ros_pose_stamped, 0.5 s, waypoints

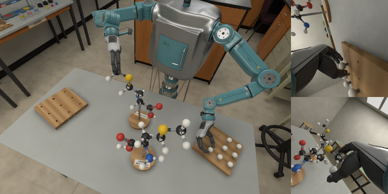R 545 -64 335, 28 28 -92, 68 61 40, 88, tips 15 -5 124, 24 98 125, 6 98 125. L 469 460 43, 30 78 -56, -93 36 0, 34, tips 15 -22 125, 24 -71 126, 6 -71 125. Base. Camera 918 338 779, -54 -35 -77, -59 81 5
right_pose: {position: {x: 0.5447, y: -0.0636, z: 0.3350}, orientation: {x: 0.398, y: 0.895, z: 0.190, w: 0.074}}
right_gripper: {position: 0.0881}
right_thumb: {thumb_x: 0.0151, thumb_y: -0.0049, thumb_z: 0.1242}
right_index: {index_x: 0.0242, index_y: 0.0983, index_z: 0.1251}
right_middle: {middle_x: 0.0061, middle_y: 0.0982, middle_z: 0.1251}
left_pose: {position: {x: 0.4690, y: 0.4596, z: 0.0433}, orientation: {x: -0.500, y: 0.727, z: 0.267, w: 0.387}}
left_gripper: {position: 0.0343}
left_thumb: {thumb_x: 0.0151, thumb_y: -0.0220, thumb_z: 0.1246}
left_index: {index_x: 0.0237, index_y: -0.0711, index_z: 0.1256}
left_middle: {middle_x: 0.0064, middle_y: -0.0715, middle_z: 0.1254}
base: {forward: 0.0000, left: 0.0000, turn_left: 0.000}

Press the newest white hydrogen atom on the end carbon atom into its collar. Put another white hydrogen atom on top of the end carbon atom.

right_pose: {position: {x: 0.5461, y: -0.0629, z: 0.3319}, orientation: {x: 0.399, y: 0.895, z: 0.189, w: 0.070}}
right_gripper: {position: 0.0597}
right_thumb: {thumb_x: 0.0152, thumb_y: 0.0168, thumb_z: 0.1254}
right_index: {index_x: 0.0232, index_y: 0.0852, index_z: 0.1261}
right_middle: {middle_x: 0.0061, middle_y: 0.0858, middle_z: 0.1251}
left_pose: {position: {x: 0.4699, y: 0.4619, z: 0.0418}, orientation: {x: -0.497, y: 0.728, z: 0.269, w: 0.388}}
left_gripper: {position: 0.0059}
left_thumb: {thumb_x: 0.0152, thumb_y: -0.0325, thumb_z: 0.1247}
left_index: {index_x: 0.0237, index_y: -0.0609, index_z: 0.1257}
left_middle: {middle_x: 0.0063, middle_y: -0.0630, middle_z: 0.1254}
base: {forward: 0.0001, left: 0.0003, turn_left: 0.000}
